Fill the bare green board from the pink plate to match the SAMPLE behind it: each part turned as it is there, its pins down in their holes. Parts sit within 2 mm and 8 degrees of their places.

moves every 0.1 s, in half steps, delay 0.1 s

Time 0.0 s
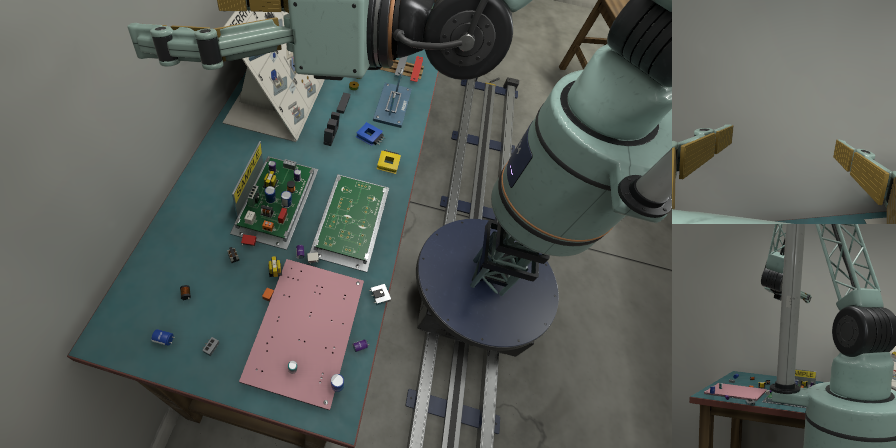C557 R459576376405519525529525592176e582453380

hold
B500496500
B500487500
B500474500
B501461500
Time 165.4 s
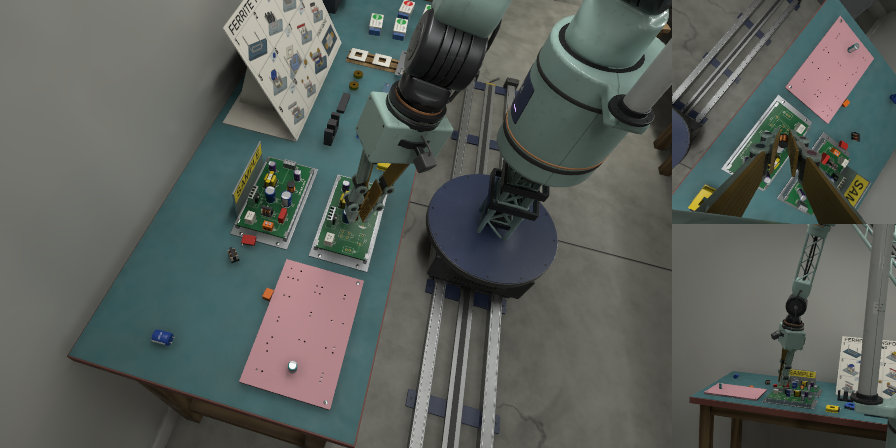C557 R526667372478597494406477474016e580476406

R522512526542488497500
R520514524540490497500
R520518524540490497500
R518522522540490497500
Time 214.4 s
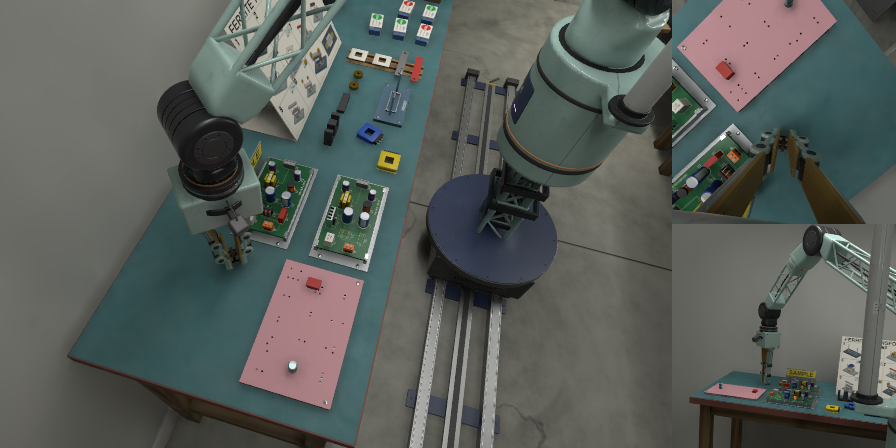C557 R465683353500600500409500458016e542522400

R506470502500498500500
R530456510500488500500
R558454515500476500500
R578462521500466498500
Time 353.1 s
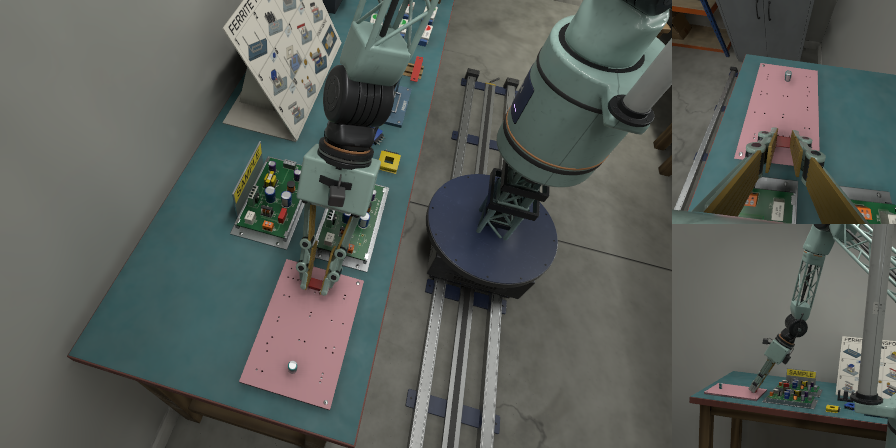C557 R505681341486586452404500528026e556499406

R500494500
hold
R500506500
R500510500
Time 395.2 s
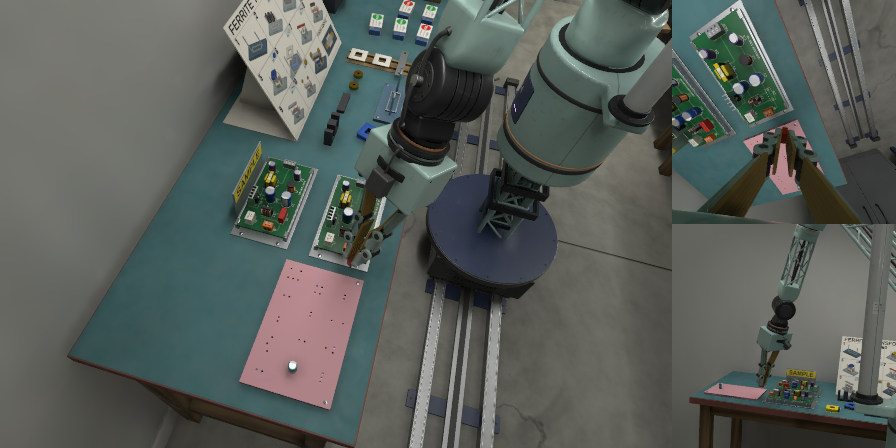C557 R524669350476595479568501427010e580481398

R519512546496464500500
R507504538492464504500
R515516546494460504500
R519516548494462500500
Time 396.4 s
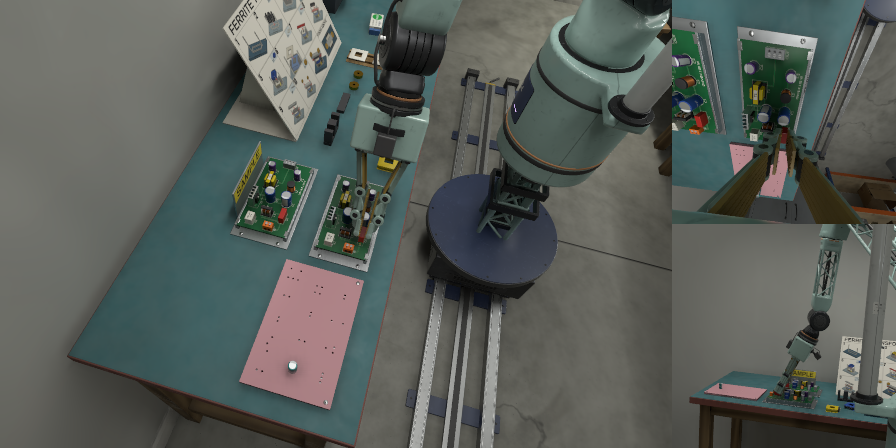C557 R528675368489591459596500473010e563484417

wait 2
R500500500
hold
R500504500
R500508500
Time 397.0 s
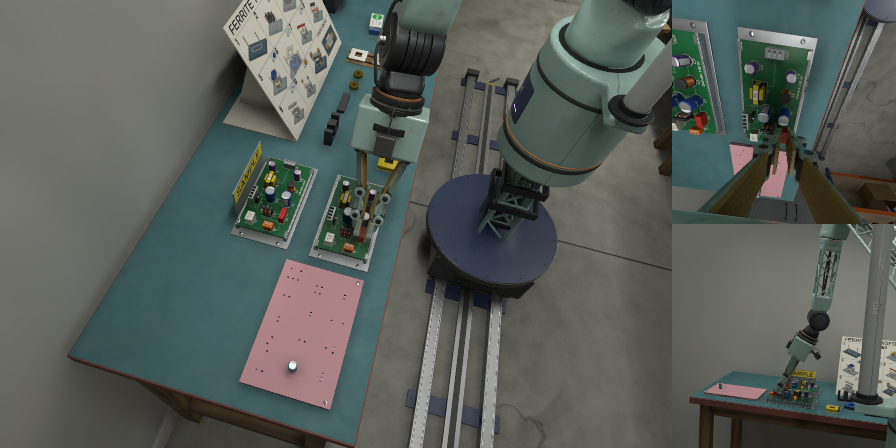C557 R528675368489591460596500473010e563484417

R500510500
R500508500
R500506502
R500506500
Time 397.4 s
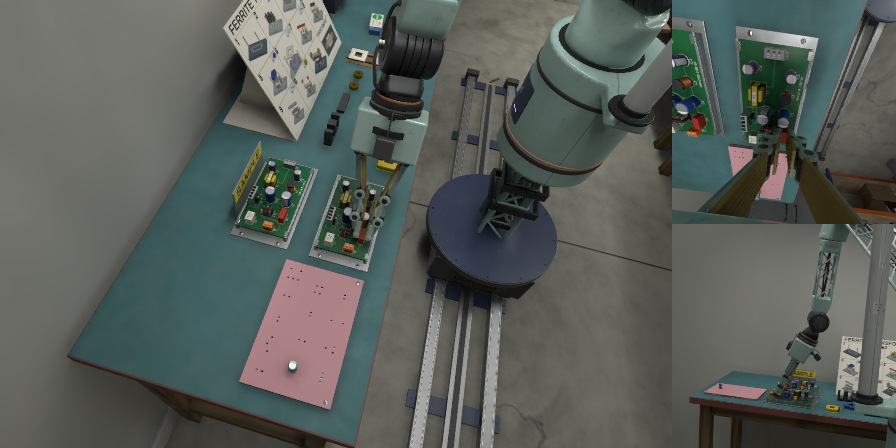C557 R528677368489591459596500473010e562485416

R500504500
hold
hold
R500504500
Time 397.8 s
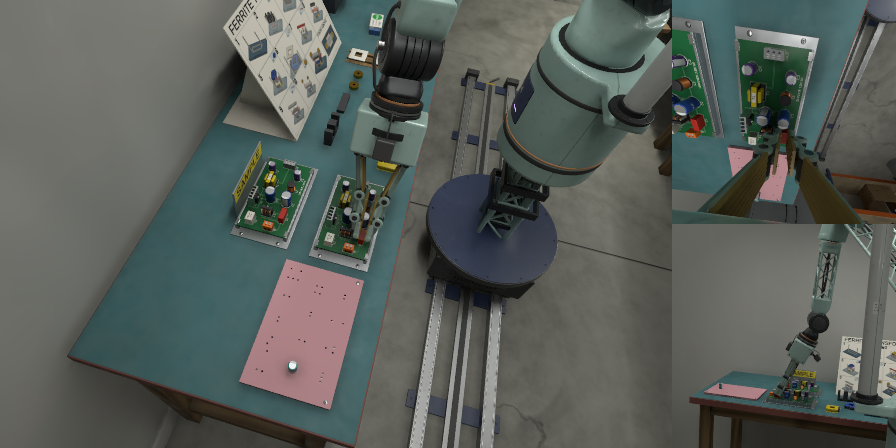C557 R528678368489591460596500473010e562486416

R500506500500500500510
R500504500500500500506
hold
hold
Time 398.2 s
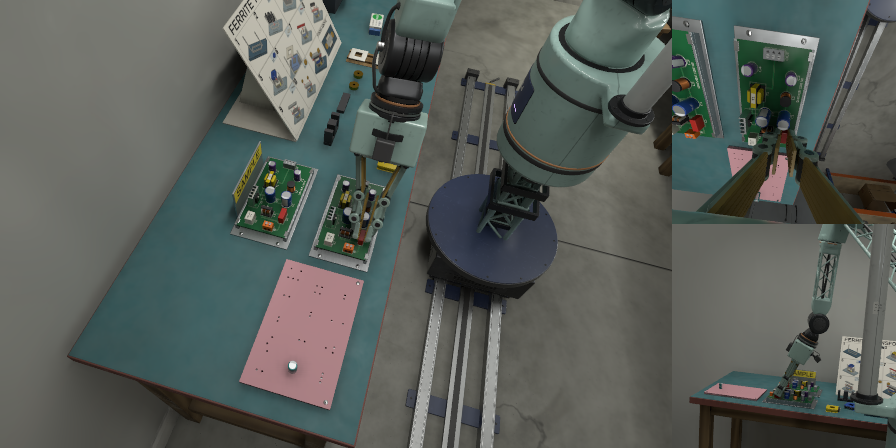C557 R528678368489591459596500473015e561487416

hold
hold
R500486500
R500470500500502500540
R502456500498512500540
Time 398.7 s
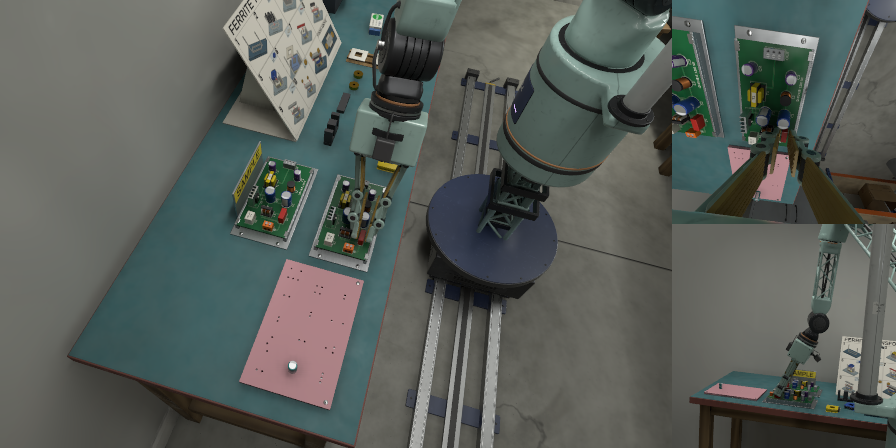C557 R528677368488591459596500473016e562486416

R502454500496524502540
R504458500494530504540
R504464500494534506540
R504470500496536506540
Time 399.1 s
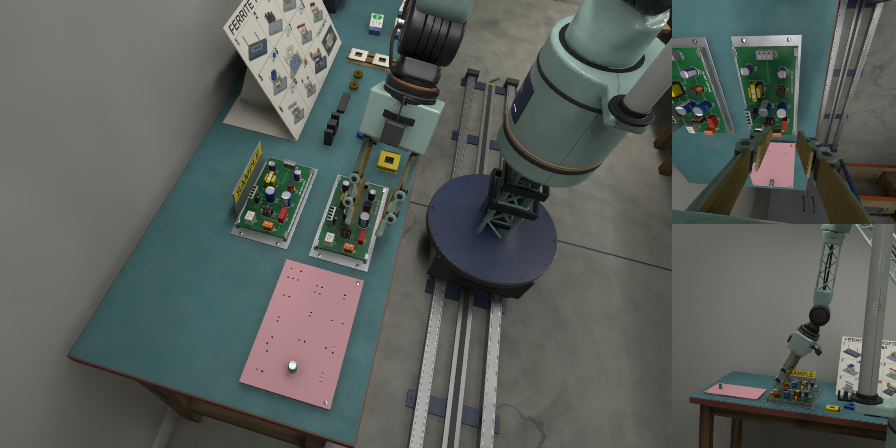C557 R529668368480589459590501457057e569479418

R504470500496538506500
R504470500494538506500
R502474500494536506500
R502474500494536506500
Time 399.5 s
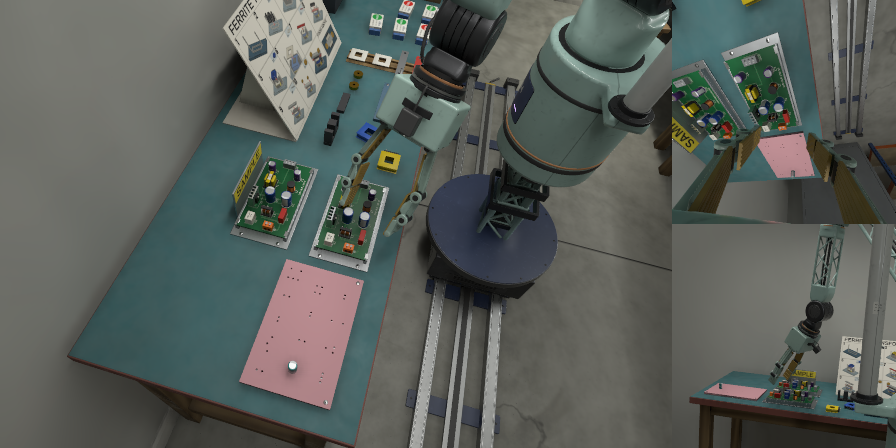C557 R530662368466586463576501435090e577474415

R502474500496538504500
R504476500496538504500
R504476498496536506500
R502480498496532506500
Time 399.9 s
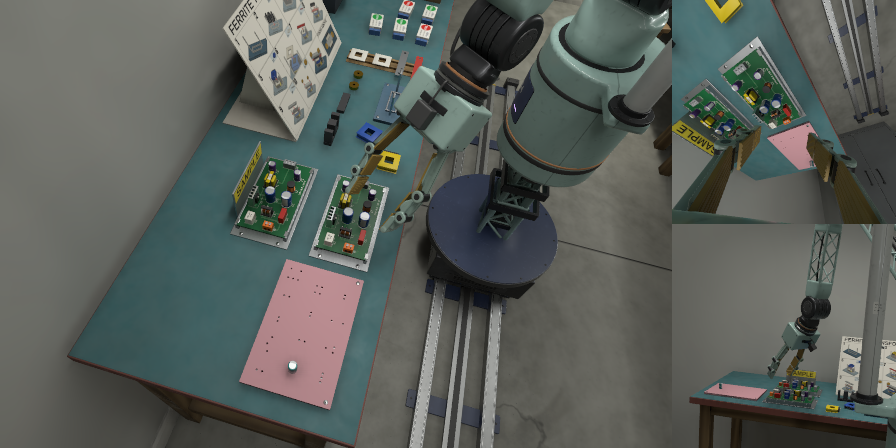C557 R530656369455584470556500417090e586470410

R502486500498526504500
R502494500498516504500
R500498500500508502500
R500502500500504502500
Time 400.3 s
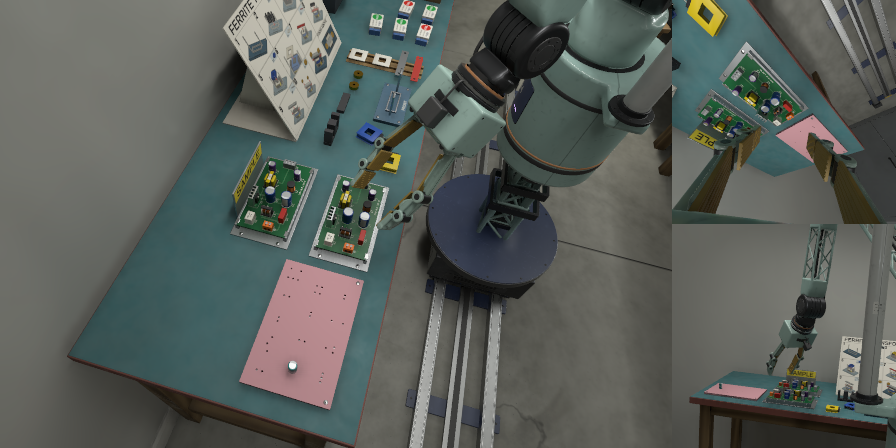C557 R531654368449582475543499410090e592469406

hold
hold
R500500500
hold
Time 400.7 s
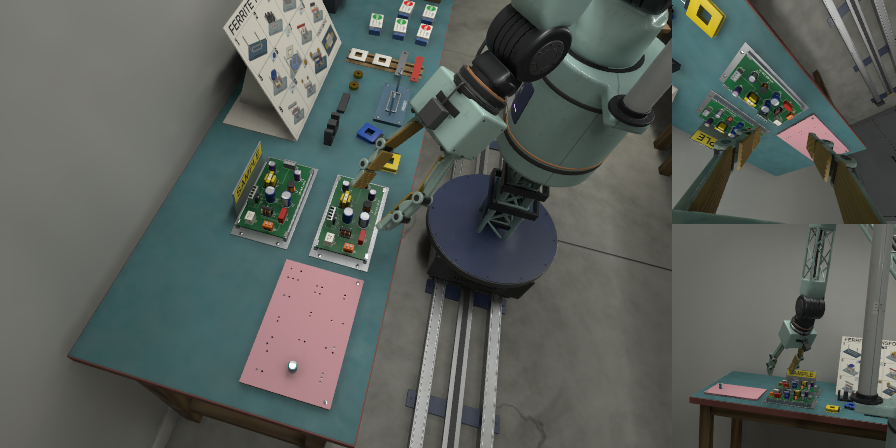C557 R531654368448582476542500409090e592469405

hold
hold
hold
hold
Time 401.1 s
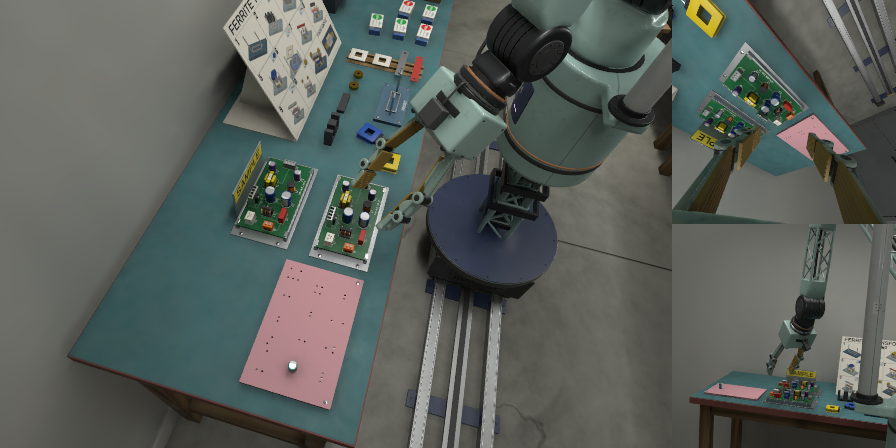C557 R531654368448582476542500409090e592469405

hold
hold
hold
hold
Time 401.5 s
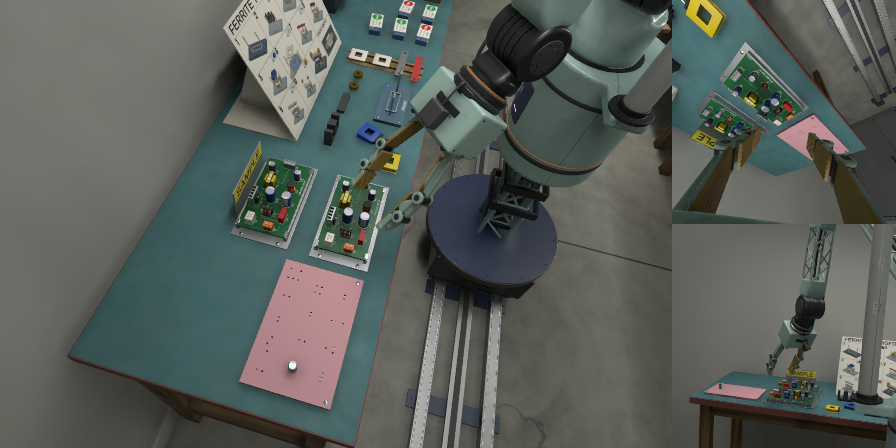C557 R531654368448582476542500409090e592469405

done
